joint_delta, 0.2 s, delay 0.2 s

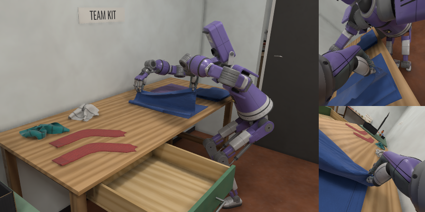R joints 108 45 -54 76 87 -61 -20, 685 -197 888, 16 15 -98, 72 66 22, 1, tips 16 32 124, 22 48 125, 2 47 125, -13 47 122. L joints -27 133 83 109 146 -83 -72, 381 96 978, 1 -1 -100, 68 73 0, 0, tips 15 -43 124, 20 -56 126, 4 -54 124, -13 -50 121. Torso joints 265. Base. Camera 985 1718 1491, -21 -91 -35, -98 22 3

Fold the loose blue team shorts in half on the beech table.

R559438476424477442505499t503535485i496480489m503490494r500500500 L509509502374512388431500t505468482i499522490m501508497r500499500 B500500500
